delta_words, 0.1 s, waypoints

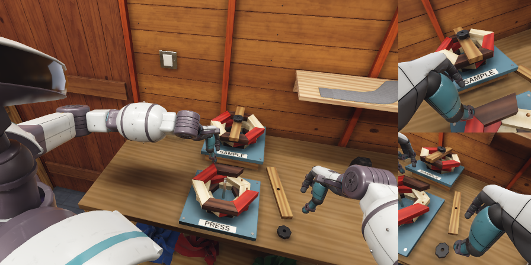R 351 658 541, -25 97 6, 23 0 97, 39, tips 22 17 153, 21 99 154, 8 54 93. L 79 710 817, 29 95 -7, -24 1 -97, 32, tips 22 -22 153, 22 -94 155, 9 -54 91. Base. Camera 839, 1 60 80, 100 -1 0

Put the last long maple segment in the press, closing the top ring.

R left 1 close 1t500500500i501501500m501500500 L left 48 down 9 away 63 tipleft 1 open 1t500500500i500500500m500500502 B500500500
